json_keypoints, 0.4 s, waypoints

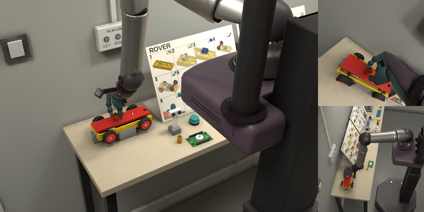R 536 180 91, 0 0 -100, 100 0 0, 6, tips 5 33 124, 27 63 126, 7 45 70, -10 41 63, -22 40 56. Base. Camera -474 590 884, 71 -41 -57, -51 -86 -1
{"arm": {"points": [535.8, 179.6, 211.2, 522.6, 180.2, 91.2, 548.7, 180.1, 91.2], "thumb": [5.1, 32.7, 124.0], "index": [26.5, 62.8, 126.3], "middle": [6.7, 44.7, 69.7], "ring": [-9.8, 40.7, 63.0], "little": [-21.8, 40.4, 56.5]}, "base": [0.0, 0.0, 0.000]}

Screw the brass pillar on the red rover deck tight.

{"arm": {"points": [535.9, 179.6, 211.3, 525.8, 180.1, 91.3, 545.8, 180.0, 91.3], "thumb": [17.8, 51.1, 121.3], "index": [21.1, 42.4, 120.7], "middle": [6.7, 44.7, 69.0], "ring": [-9.8, 40.7, 62.3], "little": [-21.4, 40.5, 55.6]}, "base": [0.2, 0.2, 0.000]}
